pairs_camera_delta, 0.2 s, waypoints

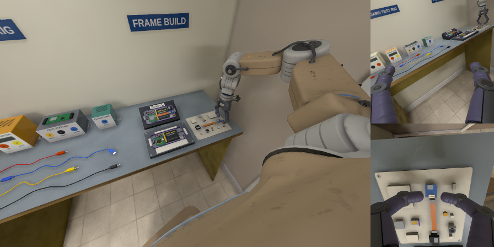R 199 -23 707, 0 70 72, 29 69 -67, 26, tips 0 -22 130, 0 21 131. L -475 428 75, 12 -66 74, 96 28 9, 126, tips 0 75 146, 0 -74 147. Base. Head -37 45. Camera 1334, 0 -70 -71

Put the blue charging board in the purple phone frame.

R: position x=-1 y=+1 z=-1 grip=-1 thumb thumb_x=+0 thumb_y=+0 thumb_z=+0 index index_x=+0 index_y=+0 index_z=+0 | L: position x=+0 y=+0 z=+0 | base forward=+0 left=+0 turn_left=+0.0 | head pan=+0.1 tilt=+0.0
